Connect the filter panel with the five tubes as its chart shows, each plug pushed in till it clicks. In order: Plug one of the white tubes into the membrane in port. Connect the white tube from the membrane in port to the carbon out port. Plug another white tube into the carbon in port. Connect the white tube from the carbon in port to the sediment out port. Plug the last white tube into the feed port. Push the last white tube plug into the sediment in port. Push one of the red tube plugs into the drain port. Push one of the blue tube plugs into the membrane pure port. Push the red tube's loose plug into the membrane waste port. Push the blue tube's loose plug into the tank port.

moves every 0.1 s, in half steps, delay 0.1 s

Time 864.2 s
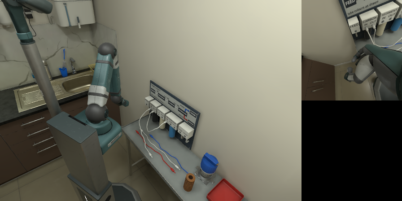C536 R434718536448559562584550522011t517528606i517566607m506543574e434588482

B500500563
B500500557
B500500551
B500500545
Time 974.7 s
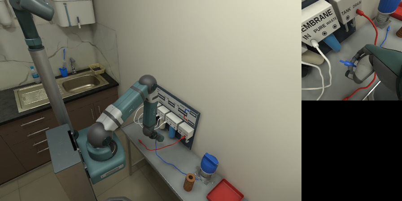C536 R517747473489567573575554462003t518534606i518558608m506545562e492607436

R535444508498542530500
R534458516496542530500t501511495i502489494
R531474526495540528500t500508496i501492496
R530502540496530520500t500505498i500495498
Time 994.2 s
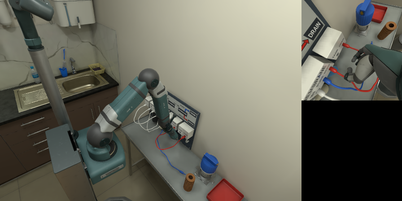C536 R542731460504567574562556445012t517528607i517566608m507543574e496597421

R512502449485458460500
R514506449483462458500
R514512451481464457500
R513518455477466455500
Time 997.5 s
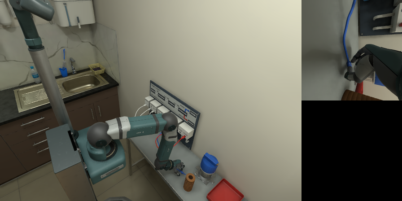C536 R558785416556576467556495583006t518531607i518562608m507543574e521655409

Rt500502500i500495500
Ri501495500
Rt501499500i500498499
R500506500t501503498i501495497m500500498
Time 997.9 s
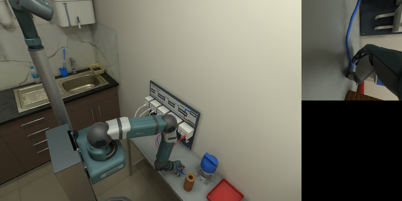C536 R558785416556576467556495583003t517533606i518559608m507543574e521655409

Rt502507496i502492495m500500497
R498502500t502509496i502491495m500500497
R498482500t502510496i502490496m500500497
R496460500m500500497
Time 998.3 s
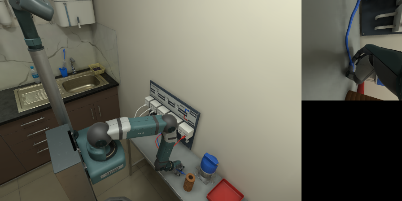C536 R557784416555576467556495583002t517533606i519558607m507543571e521654409

R484434498492494503500t501506497i501493497m500500497
R466416498483486504500t501504498i500496498m500500497
R446410498473476505500i500495497m500500497
R430412498465468508500t501506497i500494497m500500497
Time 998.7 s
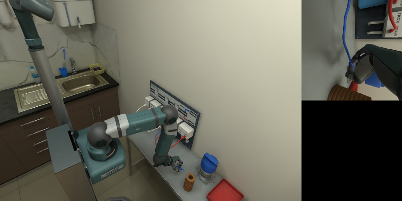C536 R550767415557574464547506588002t518533606i519558608m507543567e519636411

R425416505463462508500t501507496i501493496m500500497
R428422514463458506500t500508496i501492496m500500497
R433428522465454506500t501509495i502491495m500501498
R438432531467454506500t501510494i502490494
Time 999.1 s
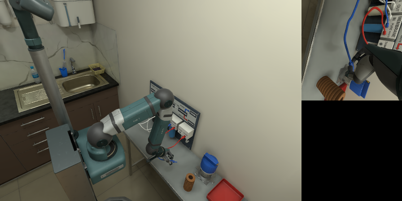C536 R535749418566566464517533593002t518533606i518558608m507544564e510614416

R443434542471452507500m500501499
R451438553473452505500
R471446571479456504500
R493454590486460502500
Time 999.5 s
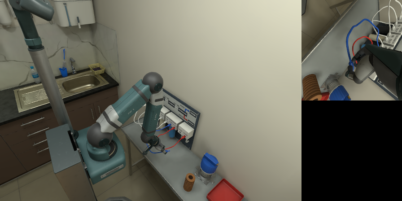C536 R525735430574563477484551585003t518533606i518558608m507545563e496597421

R520468601484462502500
R540486605479460504500
R553500601476458501500
R562512590474458499500
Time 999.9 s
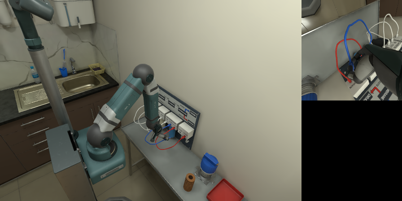C536 R533732452579561490460562567003t518533606i518558608m507545563e489594426

R567530566482472500500
R566544540492490499500
R556538523
R541524515500502500500
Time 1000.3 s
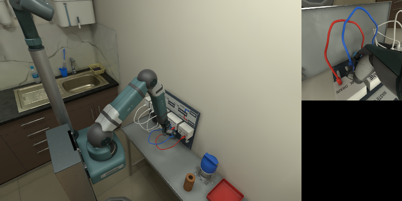C536 R548739463580560495452568555003t518533606i518558608m507545563e495605431

R519510508t500508495i502491495
Rt500507496i502492496
R500500500t500504498i501495498
hold
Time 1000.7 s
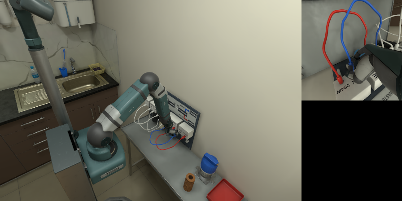C536 R550740464580560494453568556003t518534606i519558608m507545563e496607431

hold
hold
hold
R504500504
R509500511
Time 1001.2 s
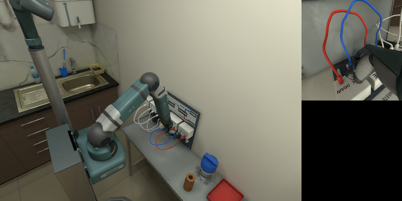C536 R550740464580560494453568556003t518533606i519558608m507545563e496607432

R512500514
R515498512
R515498510
R513498508
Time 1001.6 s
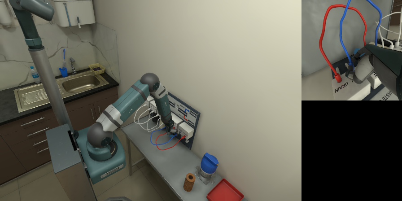C536 R553740467580560494453568556003t518533606i519558608m507545563e497608432

Rt499504497
R505500505t499506497i500494497
Rt499507496i501493496
Rt499508496i501492496
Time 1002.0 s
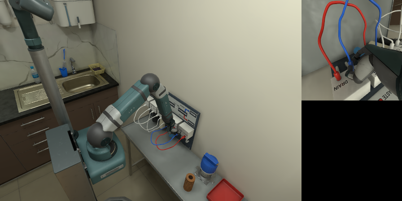C536 R554740467580560494453568556003t518534606i518558608m507545563e497609432

Rt500511494i502489494
R505500505t501518489i504482488m500500501
R509500507t502522486i505479485
R511498507t501523485i505478485
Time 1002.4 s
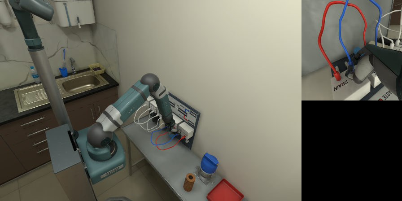C536 R554740468580560494453568556003t519534606i518558608m507545563e497609432

R513498508m500500499
R513498508
R513498506i505478484
R513496508
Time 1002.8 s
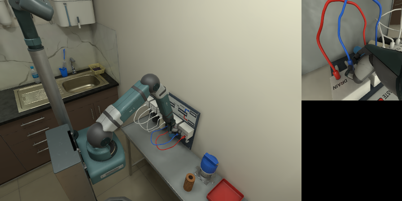C536 R555740468580560494453568556002t519534606i518558608m507545563e497609432

R515496508
hold
hold
hold
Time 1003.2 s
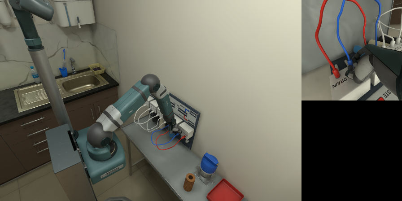C536 R556740469580560494453568556002t519534606i518558608m507545563e497610432

R506498503t501518489i504482488
R502498500t500506497i501493497
R496498496t500499500i500501500
R489500491t500496501i500503500
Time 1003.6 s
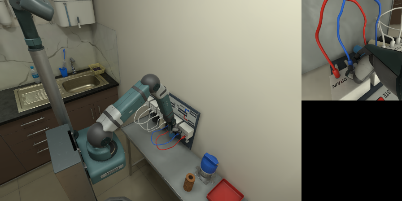C536 R556740469580560494453568556003t518534606i518559609m507545563e497609432

R476502483t501494501i500505500
R468504478t500505498i501495497m499499511
R476504485t500514494i502487494m500499509
R487504492t501522489i504480489m500500505
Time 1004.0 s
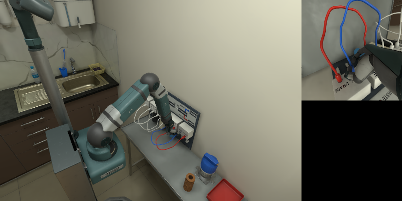C536 R551741465580560494453568556000t518536605i519556606m506543570e496608432

R495502495t499501501i500497501m500500504
R496500498t500502499i500496499m500500503
R498500498t502512493i503488493m499500500
Rt503522485i505479484m500500497
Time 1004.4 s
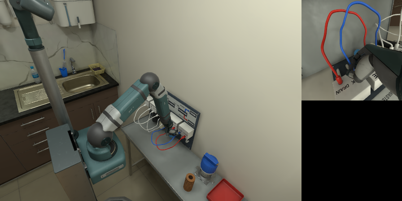C536 R550741465580560494453568556000t518538605i519554607m506543573e496607432

R500500500t503523484i505478483
R500500500t504523483m500500497
R506500503t504524482i506477481m500500497
R509500505t504525482m500500497
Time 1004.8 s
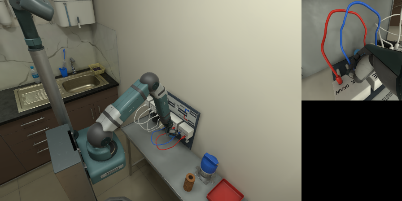C536 R551741465580560494453568556000t518538606i519553608m506543569e496608432

R511500507m500500497
R515498510m500500497
R519498510i506476481m500500497
R521498513m500501498
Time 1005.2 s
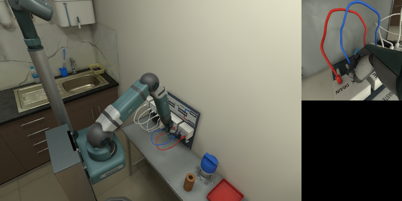C536 R551741465579560494452568556000t518538606i519553608m506543565e497608432

R524498515m500501498
R528498519
R532498522m500501499
R533498524
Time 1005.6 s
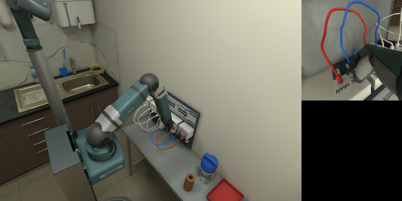C536 R552741465579561494452568556000t518538606i519553608m506545563e497608432

R533498524
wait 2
R533498524
R533496526
hold
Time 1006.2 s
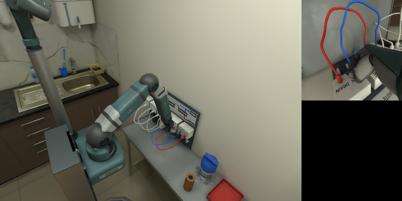C536 R552740466579561494452568556000t518538605i519553607m506545563e497608432

R528498521
R530498522
R531498524
hold
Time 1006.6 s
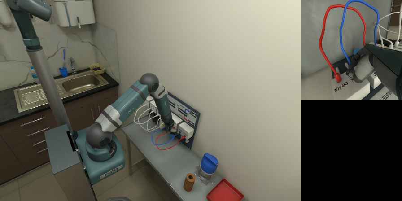C536 R552740467579561494452568556000t518538605i519553607m506545563e497609432

hold
R524498517t503522485i505479484m500500501
R517498512t501511494i502491493m500499505
R509498507t500497500i499507499m500501507
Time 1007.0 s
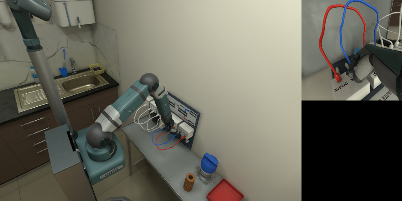C536 R552740467580560494453568556000t518538605i519553607m506545564e497608432

R500494502t500495501i499508500m500499509
R482484502500496500500t498481501i497521500
R462472500t497478502i497521501
R446458498504500500500t497485501i498515500m500500502
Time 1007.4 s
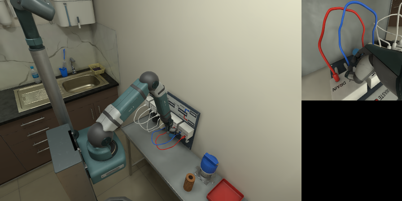C536 R549737467580560496452568555019t517523606i517570607m506544573e494604432

R436448492510510503500t499494500i499509500
R442444477517528506500i499505500m500500501
R453442458527544509500i500501500
R454436442529552509500i500498501
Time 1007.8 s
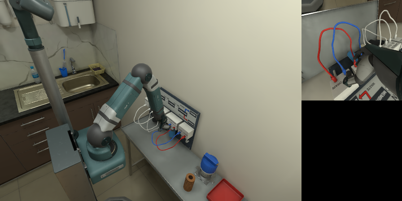C536 R536725461576564489462558572029t516517607i516579607m506544574e485591426

R453432434529550509500i500497500
R462444443521538507500
R475462459513526506500i500499500
R490480479507516505500
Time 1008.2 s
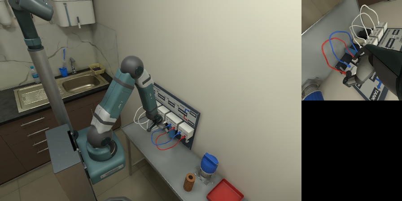C536 R527713449567571479483542589028t516517606i516577607m506544574e476579415

R499494492
R502500498
hold
hold
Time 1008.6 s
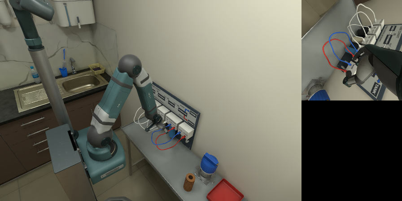C536 R527712448566572478485541590028t516517606i516576608m506544574e475578414

hold
hold
hold
hold
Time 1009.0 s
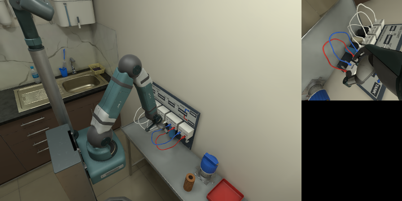C536 R527712448566572478485541590028t516517606i516576608m506544574e475578414

hold
hold
hold
hold
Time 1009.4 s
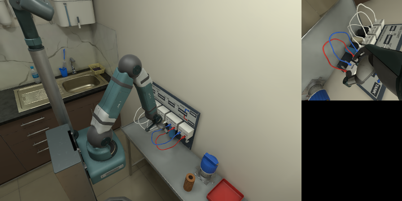C536 R527712448566572478485541590028t516517606i516576608m506544574e475578414

done
